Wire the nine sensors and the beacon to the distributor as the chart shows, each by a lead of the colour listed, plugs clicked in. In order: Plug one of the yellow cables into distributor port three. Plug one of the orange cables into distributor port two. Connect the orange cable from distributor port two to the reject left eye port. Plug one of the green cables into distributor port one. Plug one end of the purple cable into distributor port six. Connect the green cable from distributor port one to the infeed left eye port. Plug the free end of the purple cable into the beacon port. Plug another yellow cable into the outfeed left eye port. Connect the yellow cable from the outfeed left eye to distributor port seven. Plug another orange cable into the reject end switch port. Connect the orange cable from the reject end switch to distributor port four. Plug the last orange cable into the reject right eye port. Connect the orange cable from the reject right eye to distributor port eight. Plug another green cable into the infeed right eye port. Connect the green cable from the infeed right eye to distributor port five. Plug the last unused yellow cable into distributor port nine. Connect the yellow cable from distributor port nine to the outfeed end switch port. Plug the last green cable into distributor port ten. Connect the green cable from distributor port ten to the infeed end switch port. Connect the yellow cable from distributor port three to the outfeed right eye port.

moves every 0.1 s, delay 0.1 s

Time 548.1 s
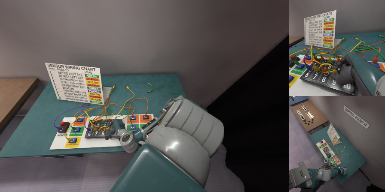C555 R444661298428570501499498600005t514532624i516560625m507544569r490541561l479540555e547619314 E447555

Ri499505501m499500502r500500502l500500502
Rt500499500i500501501r500500502
Rm500500502r500500502l500500502
R500501498m500500502r500500502
Rm500500503
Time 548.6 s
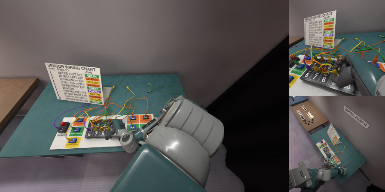C555 R444661298428570501499498600012t515527624i515566626m506544572r490541564l478539558e547619314 E447555

Rm500500502r500499501l501500501
hold
hold
hold
R506494499500499500500
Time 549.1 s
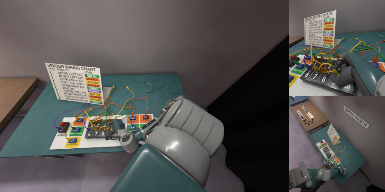C555 R444661297428570501499498600012t515528624i515566626m506543574r490540566l479539559e547619314 E447555

R511487500500497500500
R513484500500495500500
R511484500500493500500
R509486500500491500500
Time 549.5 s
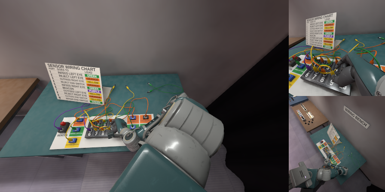C555 R448656298428570498495498600012t515528624i515566626m506544574r490540566l479539559e551615317 E447555

R506487500500491501500
R505488500500491501500
R504489500500491501500
R504490500499491502500
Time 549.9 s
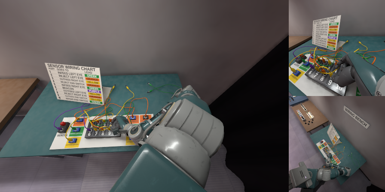C555 R451651298429569488482498598012t515528624i515566626m506544575r490540566l479539559e557606323 E447555

R503490500499491502500
R502490500499491502500
R502491500499491502500
R502492500499491502500
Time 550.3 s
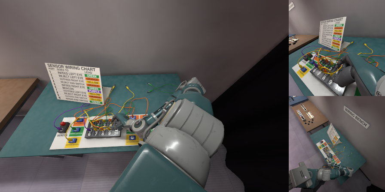C555 R452646298429567478469499595012t515528624i515566626m506544575r490540566l479539559e561597328 E447555

R501491500499491503500
R501491500499491503500
R500492500499491502500
R500492500498492502500
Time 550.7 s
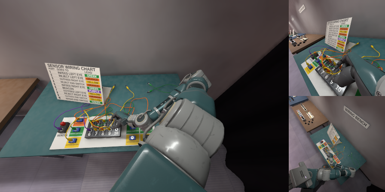C555 R453643298431564467456499590012t515528624i515566626m506544575r490540566l479539559e564588331 E447555

R500493500498492503500
R499493500498491503500
R499493501498491502500
R499492502498492502500
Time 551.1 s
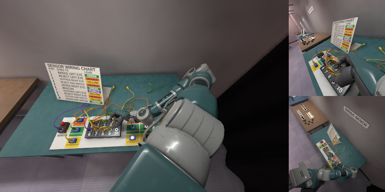C555 R453639298433560456445499583012t515528624i515566626m506544575r490540566l479539559e566581333 E447555

R500492501498492502500
R500492501498491502500
R500492502499491502500
R499491504499491501500
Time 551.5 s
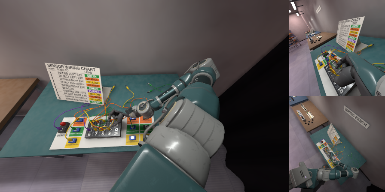C555 R453636299438557446435500576012t515528624i515566626m506544575r490540566l479539559e567575334 E447555

R499490505499491500500
R500490506500491500500
R501489508501492499500
R502488510502494497500
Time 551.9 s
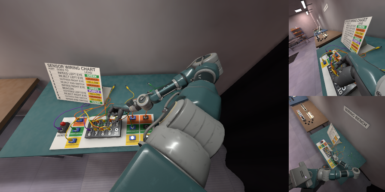C555 R453632301445556437425500566012t515528624i515566626m506544575r490540566l479539559e568569335 E447555

R503488513503496496500
R505489514504500496500
R506490514505504496500
R507491514505506495500
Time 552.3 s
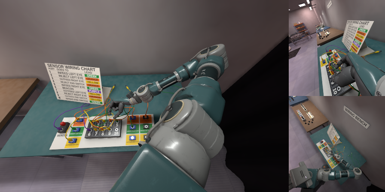C555 R456628307451560437422502562012t515528624i515566626m506544575r490540566l479539559e569561336 E447555

R508492514504506494500
R508493515504504494500
R507493515504502494500
R507493516504500494500
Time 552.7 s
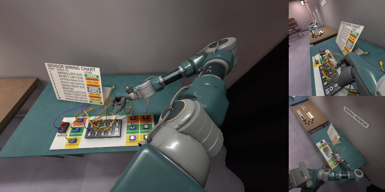C555 R459625315452568445427504568012t515528624i515566626m506544575r490540566l479539559e572554334 E447555

R507494515504498494500
R505494514504496494500
R504495513503494494500
R503496512503493495500
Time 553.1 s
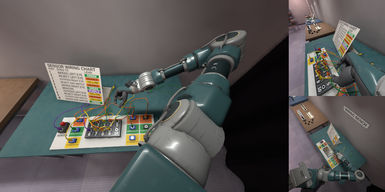C555 R462622322460576448426506566012t515528624i515566626m506544575r490540566l479539559e573548333 E447555

R503495510504493496500
R502495508504493496500
R501496507503492496500
R501497507503492496500
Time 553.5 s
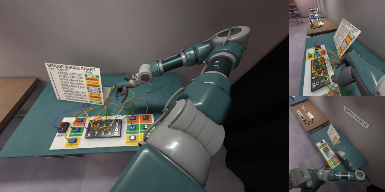C555 R464621328471581448420509559012t515528624i515566626m506544575r490540566l479539559e573546333 E447555

R501496508503492496500
R501496507504493496500
R501496506504493496500
R501496507504492496500
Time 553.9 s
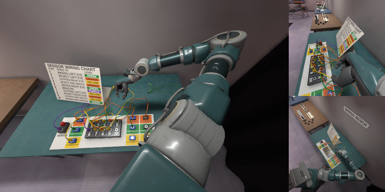C555 R465619332482584449414511549012t515528624i515566626m506544575r490540566l479539559e572549334 E447555

R500496507503492497500
R500497507503492497500
R501496507504492497500
R501496506504492497500
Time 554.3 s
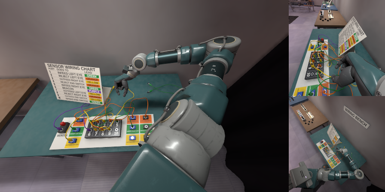C555 R466618336493587452409514539012t515528624i515566626m506544575r490540566l479539559e570554335 E447555

R501496506504493498500
R500497503
R500499500501499499500
hold
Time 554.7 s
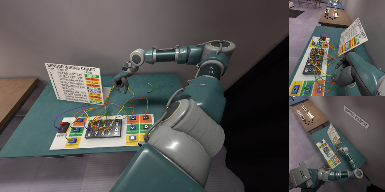C555 R467617339499590456406515531012t515528624i515566626m506544575r490540566l479539559e569557336 E447555

hold
R500498501502497499500
R500497505504494498500
R500496507504492498500
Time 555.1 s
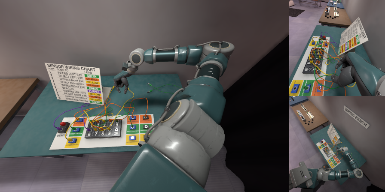C555 R467617340502590457406516529012t515528624i515566626m506544575r490540566l479539559e568558336 E447555

R500496506504492498500
R500495505505492498500
R500495506505492498500
R500495506505493498500
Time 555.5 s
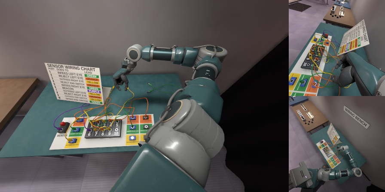C555 R467615343509593463403517519012t515528624i515566626m506544575r490540566l479539559e566563337 E447555

R500495506506493499500
R500495506506493499500
R499495506505493499500
R499495506505493500500
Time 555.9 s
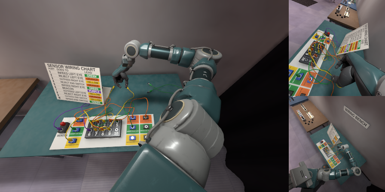C555 R467613347514595472402518510012t515528624i515566626m506544575r490540566l479539559e563566338 E447555

R499494506506493500500
R500495505506493500500
R500495505506493500500
R499495506506493501500
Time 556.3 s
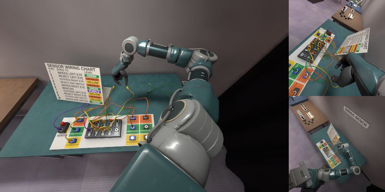C555 R467611351517597482402517500012t515528624i515566626m506544575r490540566l479539559e561568339 E447555

R498496507506493501500
R499498507507493501500
R499499507507494501500
R499500507507494502500
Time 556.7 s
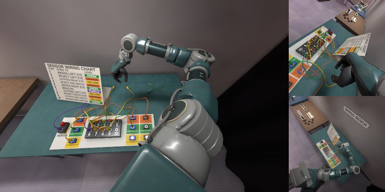C555 R467610355517598493402517491012t515528624i515566626m506544575r490540566l479539559e559569340 E447555

R499502508507494502500
R499505509507495502500
R498507509507495502500
R498509509507495502500
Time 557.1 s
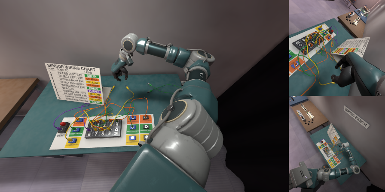C555 R466611359514599504402515484012t515528624i515566626m506544575r490540566l479539559e559569340 E447555

R498511510507495502500
R499513510507495502500
R499514510508496502500
R499514510508496503500
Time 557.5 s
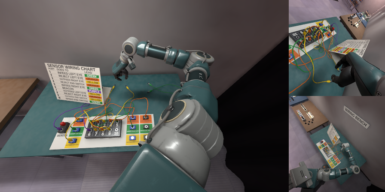C555 R465616365511598515403514478012t515528624i515566626m506544575r490540566l479539559e559570339 E447555

R499514510507496503500
R499514511507496502500
R499515511507496502500
R499515510507496503500
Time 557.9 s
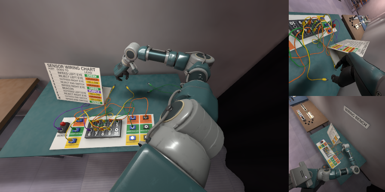C555 R464623371506596527404513474012t515528624i515566626m506544575r490540566l479539559e560572339 E447555

R500514510507495504500
R500514510507495504500
R500514510507496504500
R499513510507495504500
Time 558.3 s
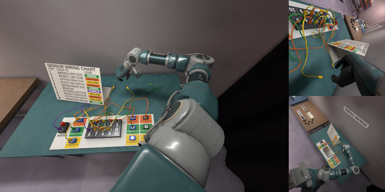C555 R464629376499593536406511469012t515528624i515566626m506544575r490540566l479539559e561573338 E447555

R500512510507495504500
R500511509507495504500e502500499
R500511508507495504500
R499510509506496505500
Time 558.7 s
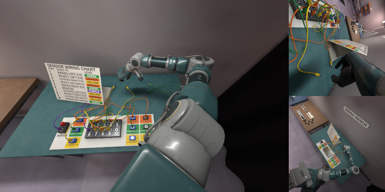C555 R464635382491589545408510463012t515528624i515566626m506544575r490540566l479539559e562574337 E447555

R500511508506496505500
R500510508506495505500
R500510508506495505500
R500512507506495505500
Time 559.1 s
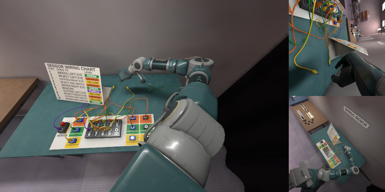C555 R463640386481583552410506457012t515528624i515566626m506544575r490540566l479539559e562576337 E447555

R500512507506495505500
R500513507506495505500
R500515506506495505500
R500517505506496505500
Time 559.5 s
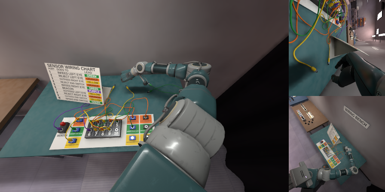C555 R463645391471577557413504451012t515528624i515566626m506544575r490540566l479539559e562581335 E447555

R500517505506496505500
R500518504506496505500
R501519502505497504500
R501520501504498503500
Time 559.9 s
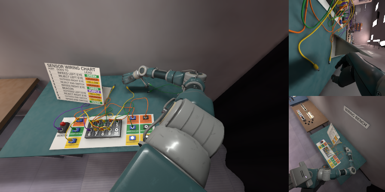C555 R462653394461569561416501445012t515528624i515566626m506544575r490540566l479539559e560592331 E447555

R500520500504498503500
R500520499503499503500e491520490
R500517498502500502500
R500509498
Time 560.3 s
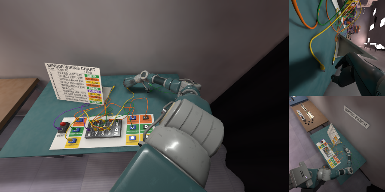C555 R462662394456564563418500443012t515528624i515566626m506544575r490540566l479539559e557602326 E447555

hold
R501499499
hold
R500501498t500497500i500503500
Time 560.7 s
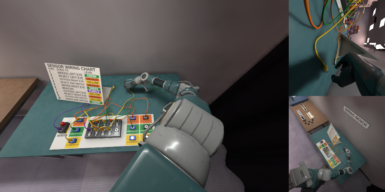C555 R462665394456563564418500443012t515528624i515566626m506544575r490540566l479539559e556604325 E447555

R500512496499500503500t500496500i500505500
R501523495497501505500t500496500
R501526496497501504500
R501519498
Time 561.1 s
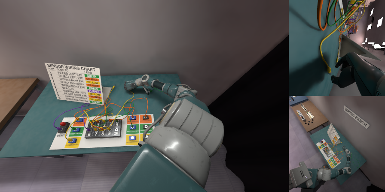C555 R462670393454563562418495444017t515524624i515570626m506544575r490540566l479539559e553609322 E447555

R500510498
R500503498
Rt503499501
Rt504499501
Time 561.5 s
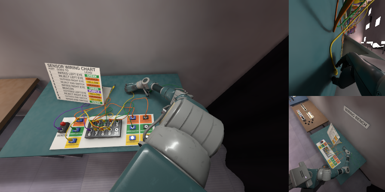C555 R462675394453562562418494444018t512524624i515570626m506544575r490540566l479539559e550613320 E447555

Rt504502501i500496500
Rt504505500i500494500
Rt504506500i500494500
Rt503506500i500493500
Rt503506500i500493500
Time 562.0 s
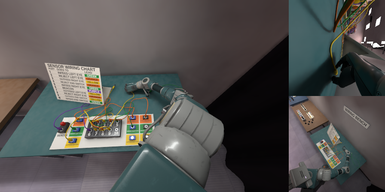C555 R462675394453562562417494444014t512525624i515566626m506544575r490540566l479539559e550613320 E447555

Rt503506500i501492500
Rt503506500i501491499
R501501499t503506500i501490499
Rt502505500i501490499
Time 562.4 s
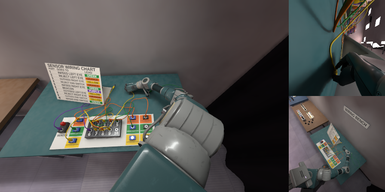C555 R462675394453562562418493444006t512531624i515561627m506544575r490540566l479539559e550613320 E447555

R501500499t502503499i501493498
Rt503508497i502489496m500500498r500501498l500500499
Rt504513496i503485494m500500497r500500497l500500497
R502500499t503514495i503485494m500500497l501500497
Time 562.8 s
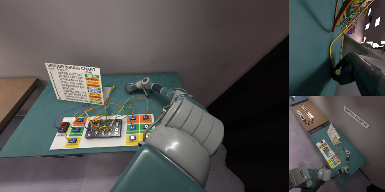C555 R462675393453562562418493444003t513532625i516558627m506544574r490540566l479539559e550613320 E447555

Rt503515496i503484495m500500497r500500497
Rm500500497r500500497l501501498
Rt502514496i502484494m500500497l500500498
Rt502516494i502481492m500500497r500500497l500500498
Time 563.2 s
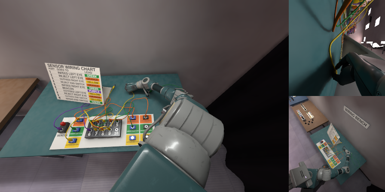C555 R462675394453562562417493444002t514534624i516558627m506544570r490540562l479539556e550612320 E447555

Rt504525490i505473487m500500497l500500498
R500498499t505527489i506471486m500500497r500501497l500501498
R499489499500498500500m500500497l500501498
R498476499499495501500t504524491i505475489m500500497r500501498
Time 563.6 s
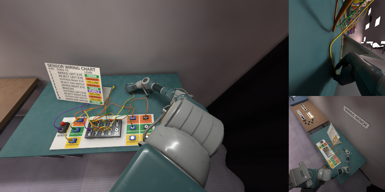C555 R462675393453563562418493444002t513534624i516557626m507544567r490540559l479540553e550612320 E447555

R499460499497489503500t503517494i503482493m500500497r500501498l500501498e506482515
R502448499495483505500t503513496i503486495m500501498e504476520
R506440496493482505500t503515495i503484494r499501499l500501499e505473520
R511437492492485502500t503518494i503482493r499502499e512469517
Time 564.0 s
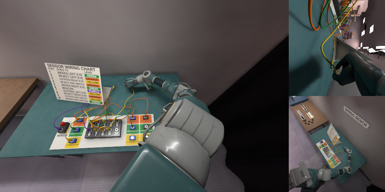C555 R462660393441563551428487432002t513533624i516557626m507544563r490541556l478541551e553605325 E447555

R514437486494496496500t503521493i503479491e531458511
R515441481496506491500t503523492i504476490e543443507
R510454480498508490500t503521493i504478491
R506468484499507492500t503518494i503481493
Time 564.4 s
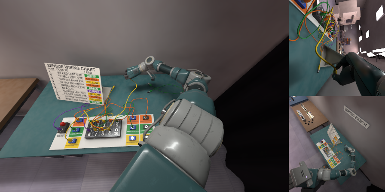C555 R467634388441570541432484429002t513533624i516557626m507545563r490543556l478542551e566586330 E447555

R504475489499507493500t503513496i502486495
R504476488499506493500e509464502
R504476485498504492500e509481497
R507477481496503491500e509496494
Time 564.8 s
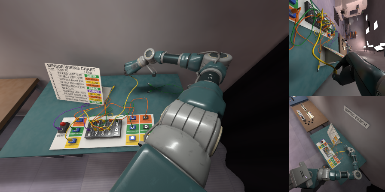C555 R470622383455577545423492437003t513533624i516557626m507545563r490543556l478542551e573565332 E447555

R511478471492503487500t502514496e509506492
R515482459488503484500t502515495i503484494e507506493
R517498452485506483500t502518494i503481493
R517518449483510484500t503521493i504479491
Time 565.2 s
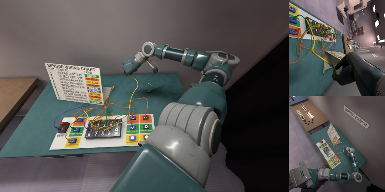C555 R474614370472588538420500440003t513533624i516557626m507545563r490543556l478542551e576566329 E447555

R516526451483516489500t504523492i505477490
R516528454483521493500t504526490i505474488
R517528455483523496500t505528488i506472486e520521473
R518527455483523498500e521527465
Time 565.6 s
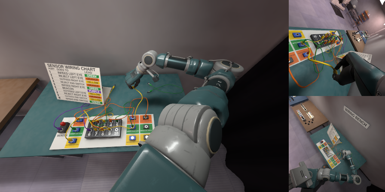C555 R483624349495598517409502460002t513533624i516556626m507545563r490543556l478542551e582572323 E447555

R518525451482520498500e519534459
R517522447480515498500t505525490i505475488e517531457
R516517444478509498500t504517495i503482493e513529457
R514512442477505498500t503513496i502486495e511522461
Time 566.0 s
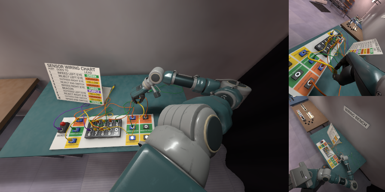C555 R491635327500600491401499488002t513533624i516556626m507545563r490543556l478542551e589584307 E447555

R513511443477503498500t504515495i503485494
R512513447476502497500t503519494i503482493e505516467
R510520458478502497500t504521493i504479492e500519471
R506527470482501498500t504523491i504477490
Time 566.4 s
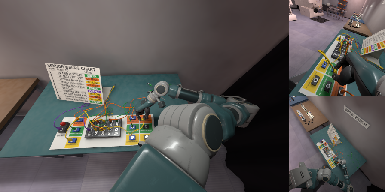C555 R497640302501590457400499495003t513533624i516557626m507545563r490543556l478542551e593593291 E447555

R503528484487500499500t505526490i505474488
R500524495492500499500t504523492i504477490
R499515499496500500500t504522492i503478490
R499505499499500500500t504519493i503481492
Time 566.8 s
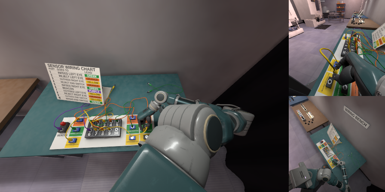C555 R499651293502579439400500496002t513533624i517556626m507545563r490543556l478542551e591598287 E447555

Rt504517495i500483494
Rt505514496i497487495
Rt507513496
hold
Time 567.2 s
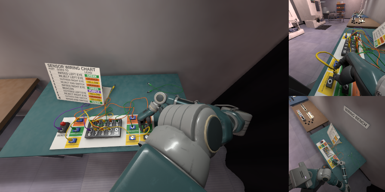C555 R499652293502579438400500496002t511534624i517557627m507545563r490543556l478542551e591599287 E447555

R499500500
R498500501
hold
hold
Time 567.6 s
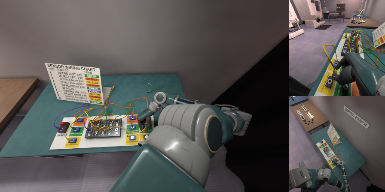C555 R499652293502579438400500496003t515533624i516557626m507545563r490543556l478542551e591599287 E447555

hold
Rt501515496
R501500497500501501500
R505502492500502502500
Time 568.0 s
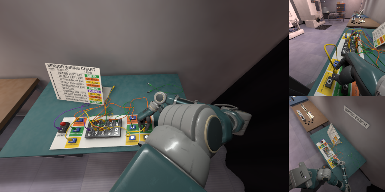C555 R499652293502579438400500496003t515533625i516557626m507545563r490543556l478542551e591599287 E447555

R507503488500502502500
R508504487500502503500
R507506489500502503500
R505509492
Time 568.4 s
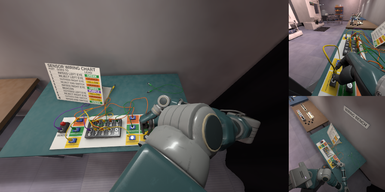C555 R502654289497579438400495499003t514533625i516557626m507545563r490543556l478542551e593598280 E447555

R502511496
R500511498
R499508499
hold
